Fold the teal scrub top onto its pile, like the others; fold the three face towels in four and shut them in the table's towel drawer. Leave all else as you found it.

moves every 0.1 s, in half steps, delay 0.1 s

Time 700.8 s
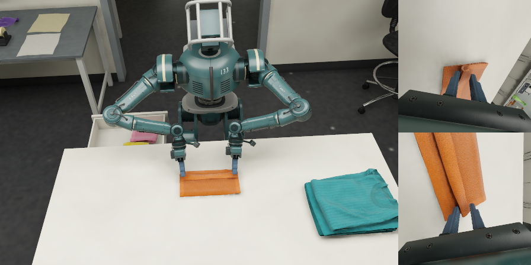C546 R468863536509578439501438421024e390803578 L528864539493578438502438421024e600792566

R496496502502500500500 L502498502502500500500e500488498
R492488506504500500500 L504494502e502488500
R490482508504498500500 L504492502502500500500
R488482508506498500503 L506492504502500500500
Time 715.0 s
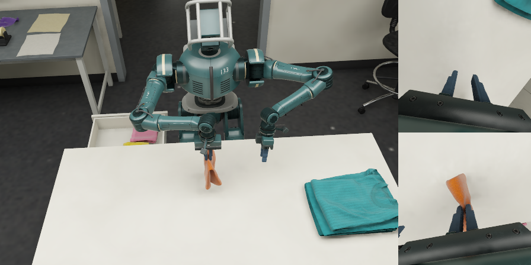C546 R498826530500600500400500498008e428786552 L560841540492596474501474403033e626770592

hold
hold
hold
hold
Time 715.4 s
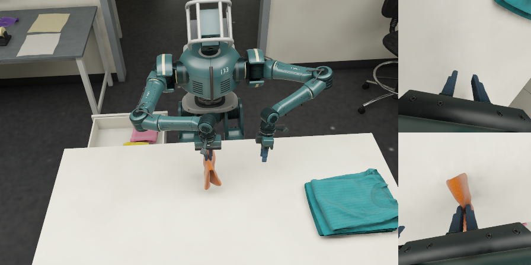C546 R498826530500600500400500498008e428786552 L560841540492596474501474403033e626770592

hold
hold
hold
hold
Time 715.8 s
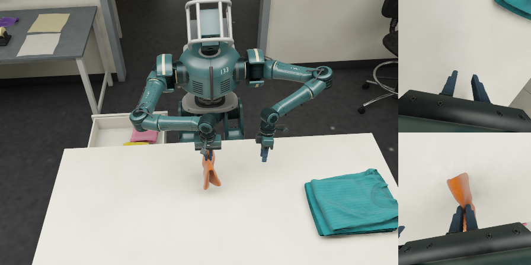C546 R498826530500600500400500498008e428786552 L560841540492596474501474403033e626770592

hold
hold
hold
hold
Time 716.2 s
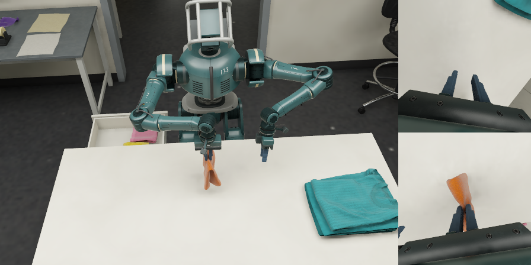C546 R498826530500600500400500498008e428786552 L560841540492596474501474403033e626770592

R490500502500504500500
R480500501500508500500
R470500501500510500500
R464500501500512500500
